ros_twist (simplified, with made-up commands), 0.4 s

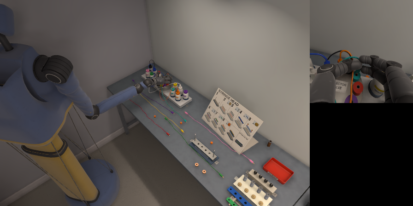R 790 -721 144, 74 -60 -31, -57 -80 19, 0, tips 0 -9 158, 15 3 160, -15 9 162. Base. Camera -763 -1083 1402, 67 24 -70, 23 -97 -10

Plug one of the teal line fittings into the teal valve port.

twist: {linear: {x: -0.002, y: 0.000, z: 0.012}, angular: {x: 0.01, y: 0.01, z: -0.01}}
gripper: {position: 0.000}
thumb: {thumb_x: 0.000, thumb_y: -0.004, thumb_z: 0.007}
index: {index_x: 0.000, index_y: 0.004, index_z: 0.004}
middle: {middle_x: 0.000, middle_y: 0.003, middle_z: 0.005}
cmd_vel: {linear: {x: 0.000, y: 0.000}, angular: {z: 0.000}}
